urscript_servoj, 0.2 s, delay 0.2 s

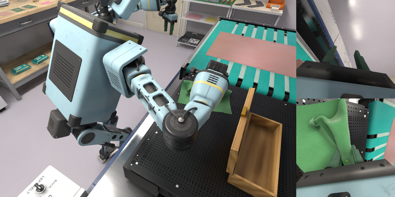R joints 128 112 -92 130 97 -65 79, 372 -452 38, 47 25 -84, 74 40 53, 36. L joints 131 1 -85 49 -86 101 -147, 623 26 110, 0 1 -100, 27 96 1, 56. Torso joints 364. Base. Camera -303 -719 594, 51 51 -69, 72 -70 1
servoj([2.2409, 1.9618, -1.6030, 2.2748, 1.6995, -1.1278, 1.3723]) # right
rq_move(172) # right
servoj([2.2796, 0.0194, -1.4778, 0.8491, -1.5091, 1.7700, -2.5692]) # left
rq_move(125) # left
set_torso([0.364])
set_base([0.000, 0.000, 0.0000])

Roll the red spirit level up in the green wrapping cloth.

servoj([2.3508, 2.1885, -1.8411, 2.2919, 1.8835, -0.7247, 0.9883]) # right
rq_move(195) # right
servoj([2.2877, 0.0184, -1.4756, 0.8468, -1.5078, 1.7752, -2.5698]) # left
set_torso([0.360])
set_base([0.000, 0.000, 0.0002])
